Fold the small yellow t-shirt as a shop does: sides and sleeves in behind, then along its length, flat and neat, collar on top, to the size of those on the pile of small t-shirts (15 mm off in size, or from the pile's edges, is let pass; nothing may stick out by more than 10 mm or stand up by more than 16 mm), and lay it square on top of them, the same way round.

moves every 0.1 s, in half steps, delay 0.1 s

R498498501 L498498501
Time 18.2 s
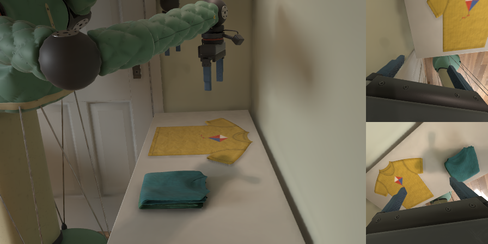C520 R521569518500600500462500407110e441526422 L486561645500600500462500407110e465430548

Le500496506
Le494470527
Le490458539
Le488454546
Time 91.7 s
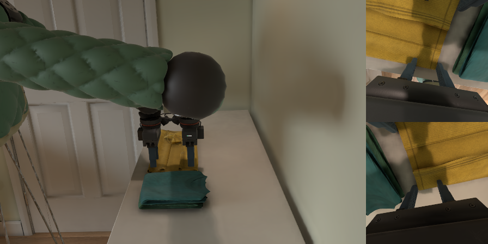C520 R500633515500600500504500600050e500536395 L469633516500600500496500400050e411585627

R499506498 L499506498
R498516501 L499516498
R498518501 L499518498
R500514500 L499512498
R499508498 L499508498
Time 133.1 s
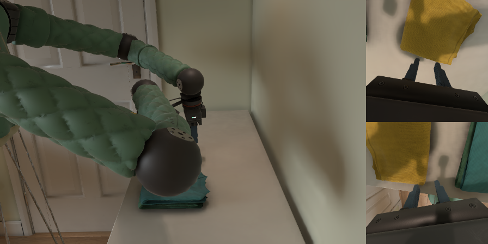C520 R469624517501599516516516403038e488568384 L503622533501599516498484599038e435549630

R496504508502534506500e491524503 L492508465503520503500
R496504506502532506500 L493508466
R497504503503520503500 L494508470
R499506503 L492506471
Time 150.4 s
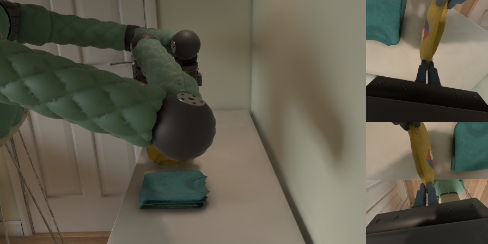C520 R470586518498599511518512402006e496551391 L500587523498599511482489598006e442539627

R503462476495478497500 L499462496493478498500e501488502
R506466473493478498500 L499466496495478497500e499496503
R506474473493478498500 L501472496495478497500e500500500
R509480470493476498500 L502478493493476498500
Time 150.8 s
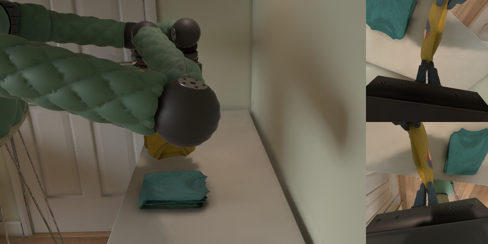C520 R471580513498600507534507406006e497545388 L500580523498600506466494594006e441536629

R512484467493476498500 L503482491493476498500
R517484461493474498500e501472470 L506484487495474497500
R522484457492472496500 L509486482495472497500
R528486451494470496500 L511486477494470496500
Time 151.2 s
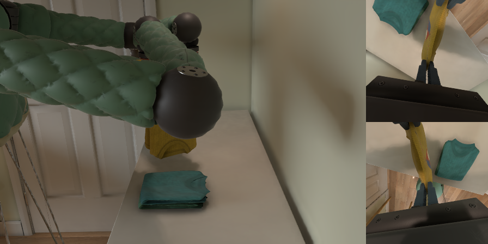C520 R475578505499600502550502414006e497538382 L502578520499600502450498586006e441537628

R528488451494470496500 L511486475494470494500
R533486447494468494500 L514486472494468494500
R535488446494468494500 L514490472494470496500
R537490446494470494500 L516492472494470494500
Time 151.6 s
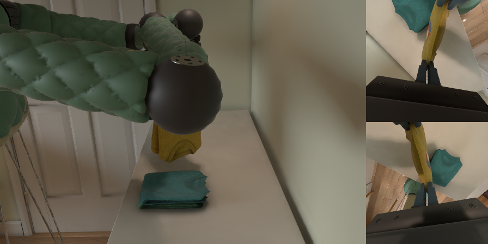C520 R484575493504600497571495430006e495533372 L506576514503600497429505571006e444539625

R537490448494470494500 L515490470494468494500
R538492449494470494500 L515490470494470494500
R539494451494472494500 L515492470496472493500
R538494456496474493500 L514494472496474493500
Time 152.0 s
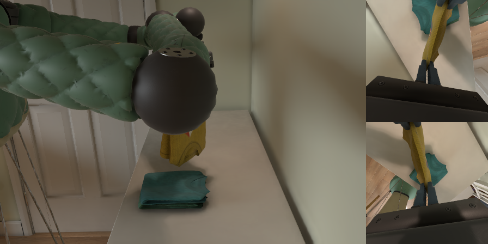C520 R491575483508599494583490445006e492529362 L509574509509599494417510555006e447541622

R536494461496474493500 L513496475496476493500
R532496464495476491500e488484464 L511496475496476493500
R531496467497478491500e487486466 L511496477497478491500
R532496468497480492500e487492473 L511496477497478491500
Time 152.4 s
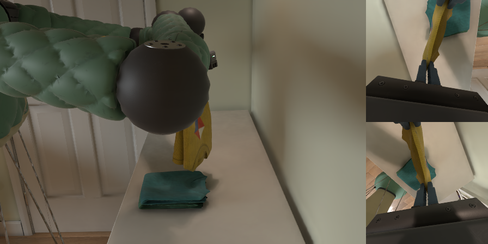C520 R499574475515599494591484461006e489525353 L512574504515599493410516539006e449542618

R532498468497480492500e486494469 L511498477497478492500
R530498471497480492500 L511498477497480492500
R531498473497480491500 L511498477497482492500
R530498475497482491500 L510498480497482492500
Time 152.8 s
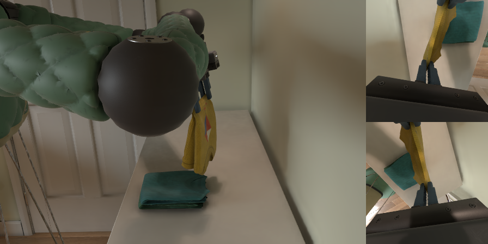C520 R508574468523597495594477477006e486523347 L516574498522597494405523523006e452544614

R530498475497482492500 L510498480497482492500
R530498475497482492500 L512498479499482492500
R529500478499482492500 L512500479499484492500
R529500478499484492500 L513500481499484492500
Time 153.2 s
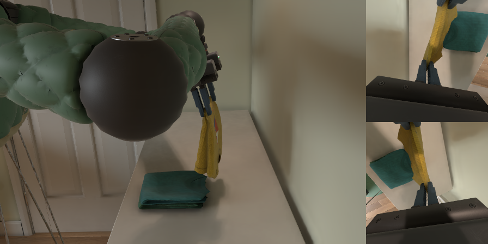C520 R515575463529596497595471490006e482522340 L519575493528596497405529511006e455545609

R529500478499486492500 L513500481499484492500
R529500480499486492500 L515500480499486492500
R526500483499486492500 L513500483499488492500e514502479
R514498491 L506498494498492494500
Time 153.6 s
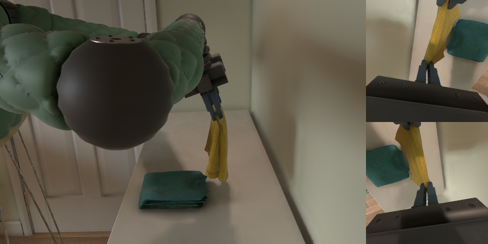C520 R521575458534594500594466499006e479522335 L522575489534594500406534501006e458546605

L500496500
hold
hold
hold
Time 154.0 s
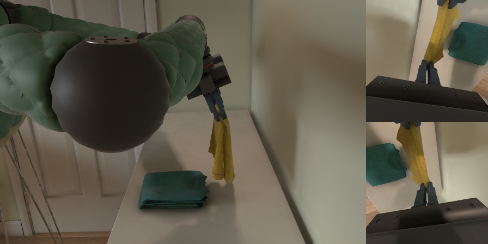C520 R521575458534594500594466499006e479522335 L522575489534594499406534501006e458546605

hold
R499496503
R497496505 L497498503
hold
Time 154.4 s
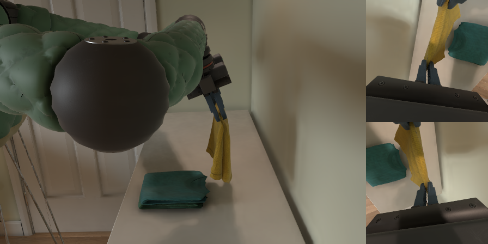C520 R521575458534594500594466499006e479522335 L522575489534594499406534501006e458546605

hold
hold
hold
hold
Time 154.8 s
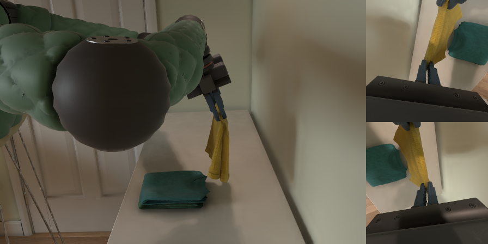C520 R521575458534594500594466499006e479522335 L522575489534594499406534501006e458546605

hold
hold
hold
hold
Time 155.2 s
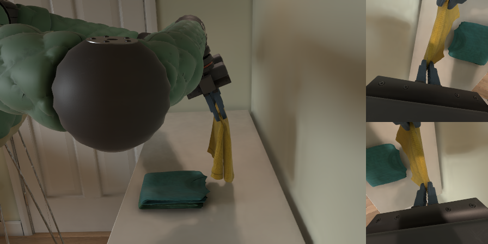C520 R521575458534594500594466499006e479522335 L522575489534594499406534501006e458546605

hold
hold
hold
hold
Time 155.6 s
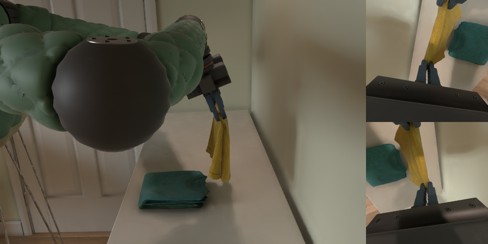C520 R521575458534594500594466499006e479522335 L522575489534594499406534501006e458546605

hold
hold
hold
hold
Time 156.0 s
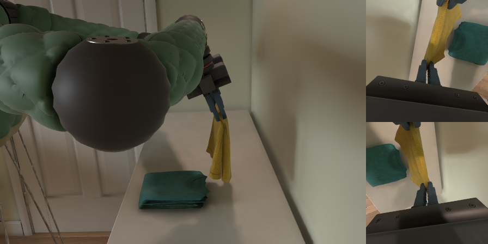C520 R521575458534594500594466499006e479522335 L522575489534594499406534501006e458546605

hold
hold
hold
hold
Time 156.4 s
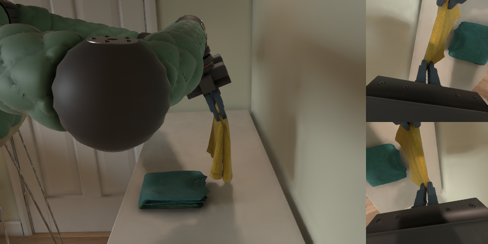C520 R521575458534594500594466499006e479522335 L522575489534594499406534501006e458546605

hold
hold
hold
R498498501 L499498503
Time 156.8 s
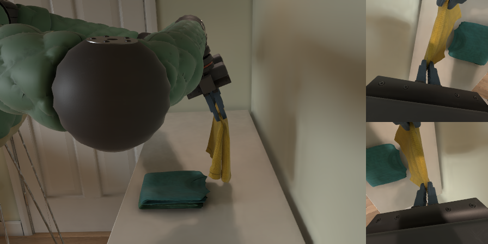C520 R521575458534594500594466499006e479522335 L522575489534594499406534501006e458546605

R504506501 L505506503
R511514503499498498500 L511514501
R513520502 L513520500
R511520501499500498500 L511520503501498497500
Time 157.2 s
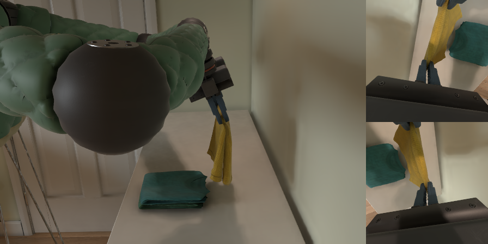C520 R523579458535594500594465500006e479523335 L524579489534594499406534501006e458548604

R507518502501500496500 L507518502501498496500
R505518503e504506507 L504518501499500496500
R501518502499500496500e504508507 L501518502499500496500
R499518503499500496500 L499520503501500496500
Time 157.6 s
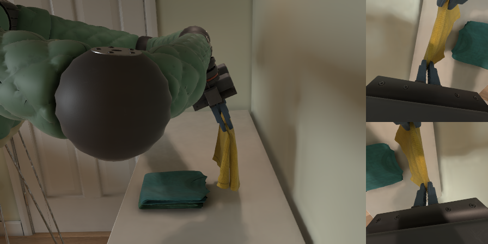C520 R525584458537593500593463499006e479525336 L526584489537593500407537500006e457550604

R496520501501500496500 L496520501501500496500
R494524500501500496500 L494524500498500494500
R490526501500500494500 L490524501500500494500
R486524502499498492500 L486524502500500494500
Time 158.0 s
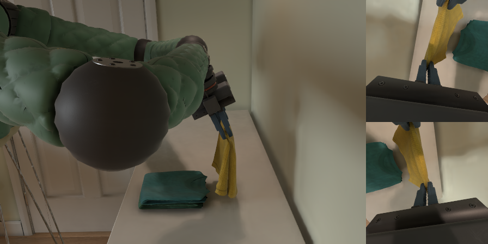C520 R524589458540592500592460499006e478528335 L525589489540592500408540501006e456553605

R484520501499498492500 L484522503500500494500
R482514502500500494500 L484516503499500492500
R482510502500500494500 L482508502499500492500
R482506502497500492500 L479506501500498494500
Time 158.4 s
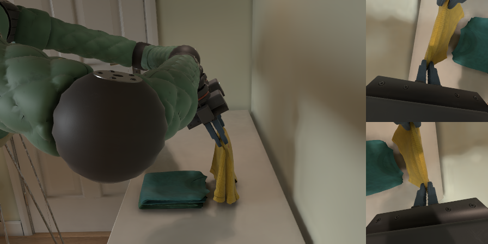C520 R521593459545589501589455499006e477531335 L522593489545589499411545501006e453556607

R477504501497500492500 L479504501500498494500
R475504502500500494500 L477504501500500494500
R473502501499500492500 L473504501499500492500
R473500501499500492500e501504502 L471502501499500492500
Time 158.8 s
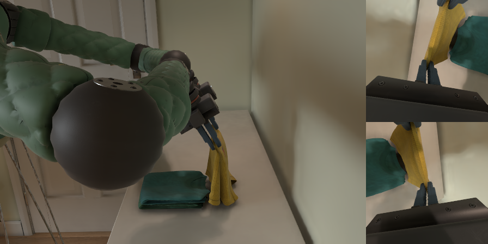C520 R516595458549587500587451499006e477533334 L517595489549587500413549501006e451558608

R471500501499500492500 L472500503499500492500
R472502503499500492500 L472500503499500492500
R472504503499500492500 L471504501499500492500
R471502501499500492500 L470504499499500492500
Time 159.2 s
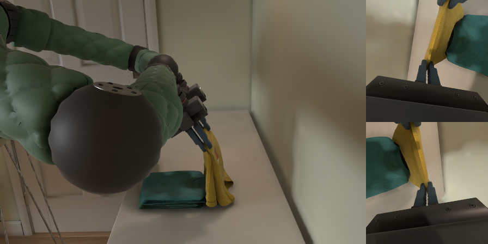C520 R510596459555583500583445499006e476534334 L511596489555583499417555500006e448560610

R473502501499500492500 L473504501499500492500
R471504501501500491500 L473502502501500491500e494504506
R471506501499500492500 L473504502501500491500
R473506501499500490500 L473506501499500492500
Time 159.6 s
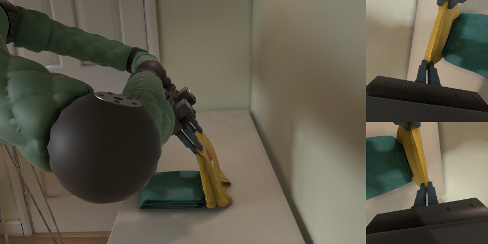C520 R504598458560580500580440499006e476537334 L505597489560580499420560501006e446562612

R473504502499500490500 L473506502499500490500
R473506502499500490500 L471506501499500490500
R472508503499500490500e504510507 L471508501501500489500
R471508501501500489500 L473508501501500489500
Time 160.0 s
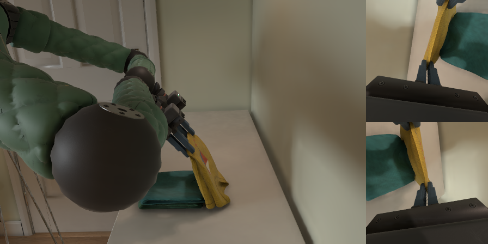C520 R499599459566575500575434499006e476540336 L499600489566575499425566501006e444565613

R473506501501500489500 L473508502501498489500
R473508502499500492500 L473508502499498492500
R473510502499500490500 L473510501499500492500
R473514502499500490500 L475512502501500489500
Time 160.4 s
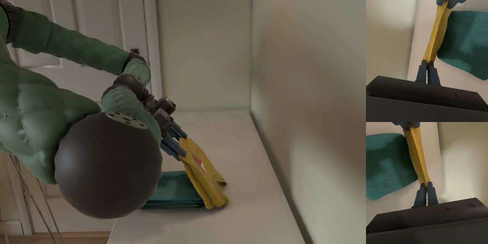C520 R494602459570571499571430499006e476544337 L495602489570571499429570500006e441568614

R475516502499500490500 L475514502501500489500
R475516500501500489500 L475516500499500490500
R473518501501500491500 L473520501499500490500
R475518502499500490500 L473520502501500489500
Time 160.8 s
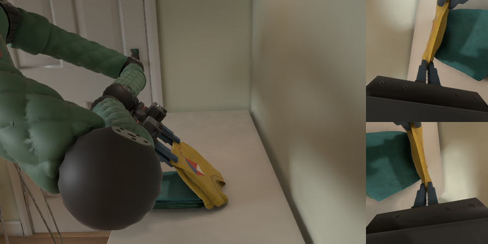C520 R489606459575566500566425499006e475549339 L489606489575566499434575500006e437573614

R475520502499500490500 L475520502501500491500e489512504
R475520502499500490500 L477520501499500492500e489512504
R477518501499500492500 L477518501499500492500e486514502
R477518501501500491500 L477518499499500490500
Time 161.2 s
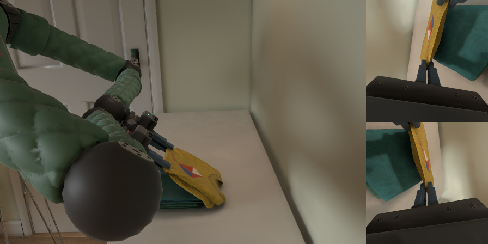C520 R484611459579561499561421500006e475555341 L485611490579561499439579500006e435576615

R477518499501500489500 L477518499501500489500
R479518501499500490500e502516512 L479518501501500491500
R479518501499500490500e504514513 L481516500499500492500
R479518501499500490500 L479518501499500490500
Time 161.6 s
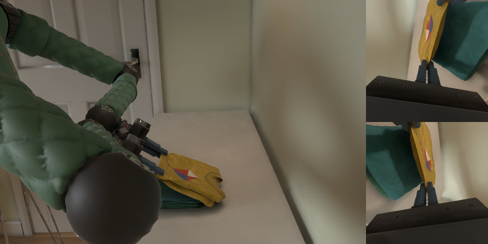C520 R479616459584554499554416500006e474559344 L480616489584555499445584500006e431580615

R479518501499500492500 L479518501501500489500
R482514502501500491500 L480516502501500489500
R480516502501500491500 L479516501499500492500
R481514500499500492500 L481516500499500492500
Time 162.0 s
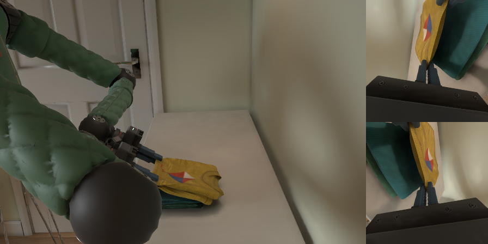C520 R475620459587549500549413499006e474564347 L476620489587549499451587500006e428584615

R483512499499500492500 L483514499499500492500
R484512501499500492500 L485512501500500494500
R485512501500500494500 L485510501501500496500e496502501
R485510501501500496500 L485510501500500494500e498502501
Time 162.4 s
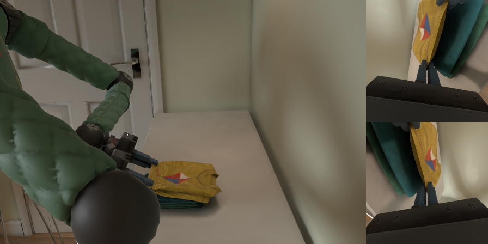C520 R472623459589545499545411499006e473568349 L473623489589545499455589500006e426586614

R485508501501500496500 L487508500
R485508501499500496500e487522498 L487508500501500496500
R487506500499500496500e479526492 L488506502501500496500
R489506499501500496500e478526490 L488506502
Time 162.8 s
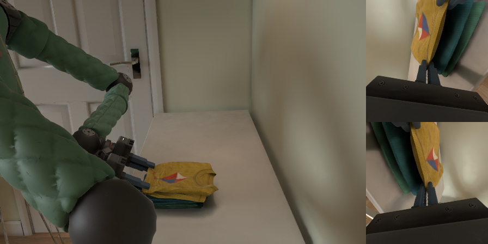C520 R470625459591542499542409499006e470573349 L471625490591542499458591500006e425588614

R490506501501500496500e480524490 L489506499499500496500
R492504501e482520491 L489504499
R494502500499500498500e490510495
L496500501
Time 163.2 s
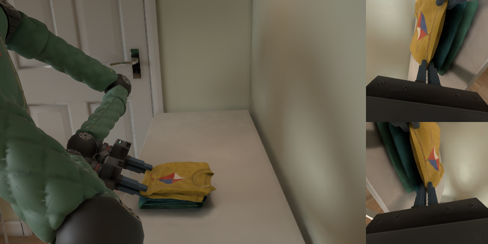C520 R468626459591540499540409499006e466577347 L469626490591541499459591500006e423589614

hold
hold
R494498500e492506494 L494498500
R490498501e484514490 L492498501
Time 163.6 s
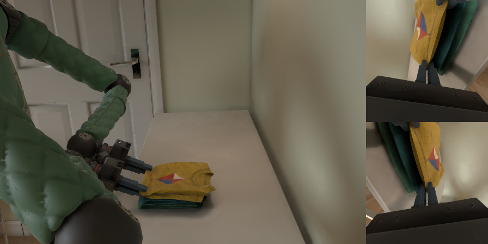C520 R468626459591541499541409499006e466578347 L469626490591541499459591500006e423589614

R490500501e482518489 L492498501
R492500501e482516491 L492500501
R492500501e489510493 L492500501
R492500501e494504496
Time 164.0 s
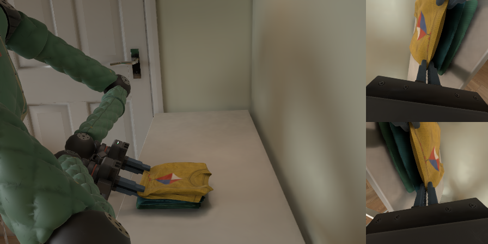C520 R466626459591540499540409499006e462582346 L467627490591541499459591500006e423589614

Re492506494 L494498502
R494500502e484514490
Re484514489
Re484512489 L496498501
